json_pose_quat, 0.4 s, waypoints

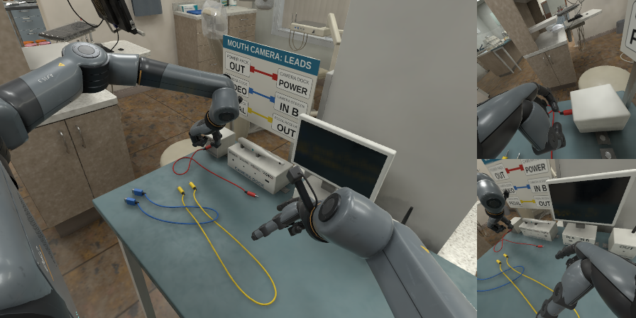R 482 -104 150, -33 60 -73, 94 18 -28, 71, tips 17 -13 122, 29 105 124, 6 44 75, -13 40 67. L 630 312 70, 23 4 -97, 40 -91 5, 10, tips 17 -28 108, 26 -64 109, 6 -44 75, -13 -40 66. Base. Camera 160 -329 586, 56 58 -59, 74 -67 3
{"right": {"position": [0.482, -0.104, 0.150], "rotation": [0.350, -0.629, -0.684, -0.120], "gripper": 0.071, "thumb": [0.017, -0.013, 0.122], "index": [0.029, 0.105, 0.124], "middle": [0.006, 0.044, 0.075], "ring": [-0.013, 0.040, 0.067]}, "left": {"position": [0.630, 0.312, 0.070], "rotation": [0.002, 0.971, 0.208, 0.118], "gripper": 0.010, "thumb": [0.017, -0.028, 0.108], "index": [0.026, -0.064, 0.109], "middle": [0.006, -0.044, 0.075], "ring": [-0.013, -0.040, 0.066]}, "base": [0.000, 0.000, 0.000]}

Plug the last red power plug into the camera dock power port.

{"right": {"index": [0.029, 0.105, 0.123], "middle": [0.006, 0.043, 0.076]}, "left": {"position": [0.621, 0.230, 0.078], "rotation": [0.025, 0.992, 0.008, 0.120]}, "base": [0.000, 0.000, -0.001]}
